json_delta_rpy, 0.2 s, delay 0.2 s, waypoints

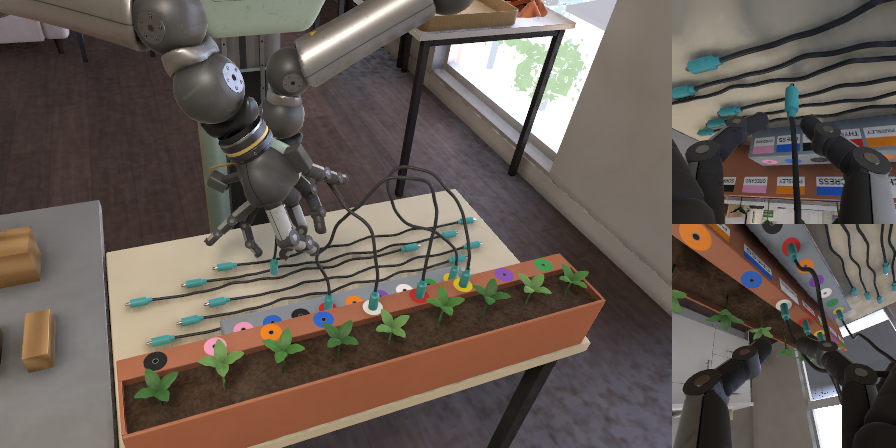R 663 -81 242, 23 48 -85, -82 56 10, 21, tips 0 -20 145, 23 108 124, 0 19 147, -23 99 132. L 494 -94 67, 42 -21 -88, 42 91 -2, 28, tips 0 24 144, 23 -103 129, 0 -22 146, -23 -103 129. Base. Camera 1162 -278 711, -70 32 -64, 36 93 7

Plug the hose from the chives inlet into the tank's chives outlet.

{"right": {"position": {"x": -0.2, "y": -0.1, "z": 0.0}, "rotation": {"roll": -0.3, "pitch": -0.1, "yaw": 0.1}, "thumb": {"thumb_x": 0.0, "thumb_y": -0.4, "thumb_z": -0.1}, "index": {"index_x": 0.0, "index_y": 2.8, "index_z": -6.7}, "middle": {"middle_x": 0.0, "middle_y": 0.8, "middle_z": -0.1}, "ring": {"ring_x": 0.0, "ring_y": 6.0, "ring_z": -8.0}}, "left": {"grip": 0.23, "thumb": {"thumb_x": 0.0, "thumb_y": 0.8, "thumb_z": 0.5}, "index": {"index_x": 0.0, "index_y": 0.1, "index_z": 0.1}, "middle": {"middle_x": 0.0, "middle_y": -0.7, "middle_z": 0.2}, "ring": {"ring_x": 0.0, "ring_y": 0.1, "ring_z": -0.1}}, "base": {"forward": -0.4, "left": 0.4, "turn_left": 0.0}}
